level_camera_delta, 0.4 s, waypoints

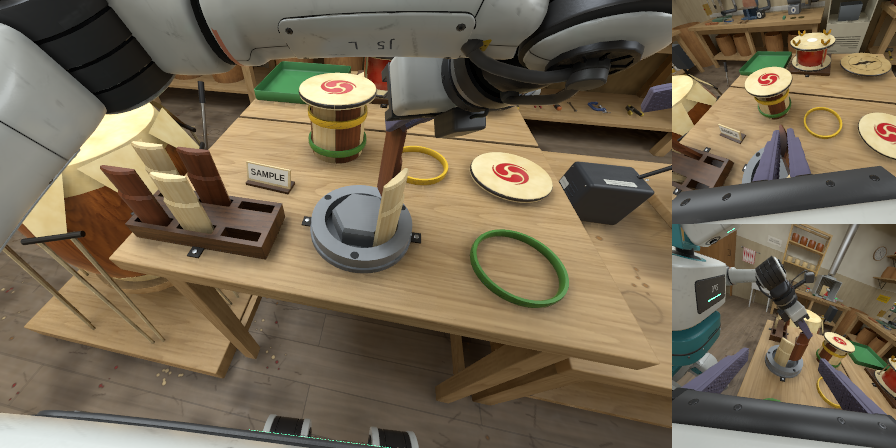R 320 126 203, -89 36 26, 21 -16 96, 128. L 93 186 360, -14 64 75, 98 0 18, 13. Base. Head 6 49. Camera 403, 0 76 65, 100 0 0

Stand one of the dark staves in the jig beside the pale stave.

R500500500 L514511493500484499487 B500500500
